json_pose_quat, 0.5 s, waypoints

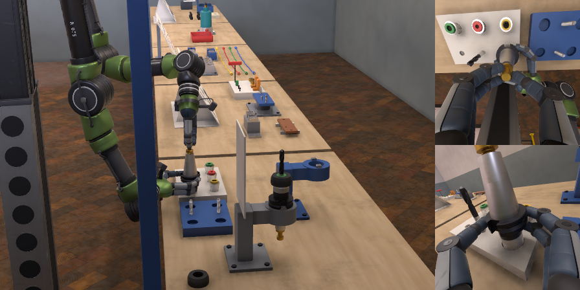R 386 -105 874, 87 49 -4, 48 -86 -14, 51, tips 0 -38 145, 12 35 146, -12 26 146. L 391 -105 993, -1 2 -100, -21 -98 -2, 12, tips 0 15 144, 12 -13 146, -12 -15 146. Base. Camera 153 -1965 1640, 16 93 -33, 98 -18 -1
{"right": {"position": [0.386, -0.105, 0.874], "rotation": [0.223, -0.707, -0.135, -0.658], "gripper": 0.051, "thumb": [0.000, -0.038, 0.145], "index": [0.012, 0.035, 0.146], "middle": [-0.012, 0.026, 0.146]}, "left": {"position": [0.391, -0.105, 0.993], "rotation": [0.010, -0.995, 0.103, 0.004], "gripper": 0.012, "thumb": [0.000, 0.015, 0.144], "index": [0.012, -0.013, 0.146], "middle": [-0.012, -0.015, 0.146]}, "base": [0.000, 0.000, 0.000]}

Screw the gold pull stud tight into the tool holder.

{"right": {"rotation": [0.224, -0.707, -0.134, -0.657], "gripper": 0.036, "thumb": [0.000, -0.007, 0.137], "index": [0.012, 0.006, 0.139], "middle": [-0.012, 0.002, 0.137]}, "left": {"position": [0.392, -0.106, 0.994], "rotation": [0.001, -0.976, -0.218, -0.001], "gripper": 0.000, "thumb": [0.000, -0.004, 0.135], "index": [0.012, 0.002, 0.139], "middle": [-0.012, 0.001, 0.139]}}
